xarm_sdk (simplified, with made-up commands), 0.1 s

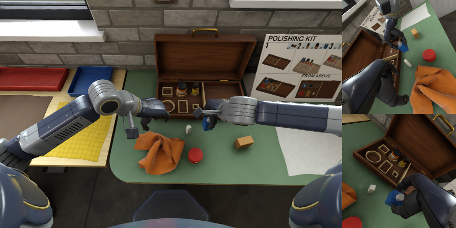R 415 -150 106, -10 3 -99, 99 8 -10, 33, tips 15 21 124, 23 68 126, 6 69 125, -10 42 56, -22 42 51. L 381 52 144, 0 0 -100, -44 90 0, 39, tips 15 -9 124, 15 -84 125, 6 -44 74, -10 -41 66, -21 -39 59. Base. Head 0 59. Camera 101 0 677, 52 0 -86, 0 -100 0
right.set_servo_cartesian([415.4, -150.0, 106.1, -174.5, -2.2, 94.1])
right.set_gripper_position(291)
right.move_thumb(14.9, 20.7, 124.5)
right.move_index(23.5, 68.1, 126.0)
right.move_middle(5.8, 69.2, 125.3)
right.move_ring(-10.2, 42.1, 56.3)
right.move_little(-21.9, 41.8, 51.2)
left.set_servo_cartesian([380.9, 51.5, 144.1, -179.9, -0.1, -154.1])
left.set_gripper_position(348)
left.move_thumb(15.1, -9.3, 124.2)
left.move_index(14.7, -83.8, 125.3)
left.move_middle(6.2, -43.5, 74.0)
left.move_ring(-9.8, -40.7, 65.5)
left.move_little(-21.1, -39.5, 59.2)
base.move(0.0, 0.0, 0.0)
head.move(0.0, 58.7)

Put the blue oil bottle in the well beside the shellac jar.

right.set_servo_cartesian([452.2, -114.0, 106.5, -174.8, -2.1, 93.0])
right.set_gripper_position(160)
right.move_thumb(16.2, 36.3, 121.4)
right.move_index(22.3, 58.5, 123.8)
right.move_middle(5.6, 62.5, 123.3)
right.move_ring(-10.5, 41.8, 56.6)
right.move_little(-21.5, 41.7, 51.2)
left.set_servo_cartesian([381.3, 51.4, 144.1, -180.0, -0.2, -154.1])
left.set_gripper_position(351)
left.move_thumb(15.1, -9.5, 124.2)
left.move_index(14.8, -83.9, 125.3)
left.move_middle(6.2, -43.6, 73.8)
left.move_ring(-9.8, -40.7, 65.1)
left.move_little(-21.6, -39.4, 59.4)
